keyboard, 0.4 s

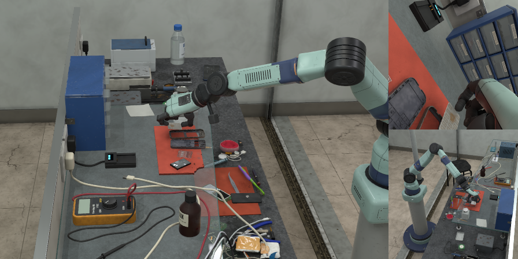R -35 986 1782, -16 89 44, -99 -11 -13, 23, tips 17 20 107, 17 73 108, 6 44 67, -10 41 59, -22 41 53. Camera 1022, 1 49 87, 100 -3 0

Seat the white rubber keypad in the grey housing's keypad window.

> d4 f2 s1 x15
